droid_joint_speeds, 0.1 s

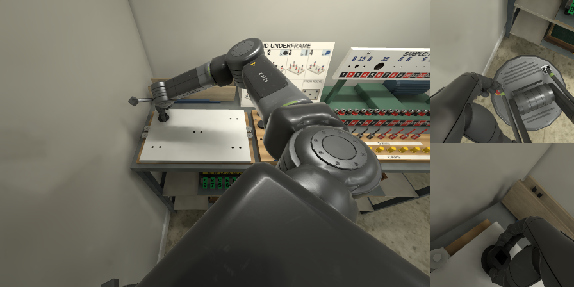R joints 87 40 -113 78 49 -51 91, 606 -283 868, 5 6 -100, 90 -44 2, 30, tips 14 23 124, 23 67 125, 6 67 124, -10 43 56, -22 42 51. L joints -34 10 -4 139 22 -102 28, 99 146 789, -61 -36 -71, -76 -2 65, 96, tips 15 12 123, 21 -106 124, 4 -106 125, -13 -107 122, -28 -104 102. Torso joints 336. Base. Head -46 54. Camera 40 -52 1418, 40 -42 -81, -72 -69 1

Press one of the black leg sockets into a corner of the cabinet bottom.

[0.10, 0.06, 0.04, 0.12, 0.06, -0.10, -0.06, 0.85, 0.000, 0.000, 0.000, 0.000, 0.000, 0.000, 0.000, 0.000, 0.000, 0.000, 0.000, 0.000, 0.000, 0.000, 0.000, -0.02, 0.00, 0.00, 0.01, 0.00, 0.01, 0.00, 0.00, 0.000, 0.000, 0.000, 0.000, 0.000, 0.000, 0.000, 0.000, 0.000, 0.000, 0.000, 0.000, 0.000, 0.000, 0.000, 0.000, 0.000, 0.000, 0.00, 0.00, 0.00]
